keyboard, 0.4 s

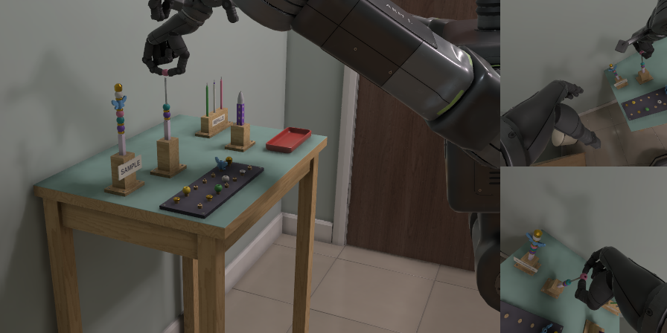R -174 300 1301, 0 100 0, -91 0 42, 5, tips 18 32 107, 19 59 108, 7 44 66, -10 41 59, -22 41 53. L -83 130 1015, 0 100 0, 97 0 -26, 96, tips 15 12 123, 21 -106 124, 4 -106 125, -13 -107 122, -28 -104 102. Camera 507, 0 36 93, 100 -1 0

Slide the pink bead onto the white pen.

R> f5 x4
